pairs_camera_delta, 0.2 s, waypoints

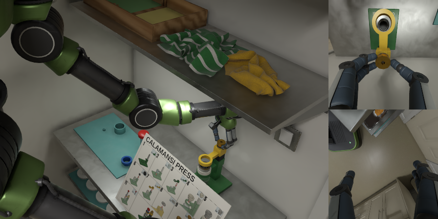R 206 557 901, -4 80 59, 100 -1 8, 126, tips 0 -75 146, 12 74 147, -12 74 147. L 222 124 1313, -3 80 60, -57 -50 64, 28, tips 0 24 145, 12 -23 147, -12 -20 147. Base. Camera 1088, 4 -80 -59

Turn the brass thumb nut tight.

R: position x=-1 y=+0 z=+0 rotation rx=-0.1 ry=+0.0 rz=+0.0 | L: position x=+0 y=+0 z=+0 rotation rx=-1.4 ry=+26.9 rz=+20.0 grip=-18 thumb thumb_x=+0 thumb_y=-11 thumb_z=-3 index index_x=+0 index_y=+10 index_z=-3 middle middle_x=+0 middle_y=+7 middle_z=-3 | base forward=+0 left=+0 turn_left=+0.0
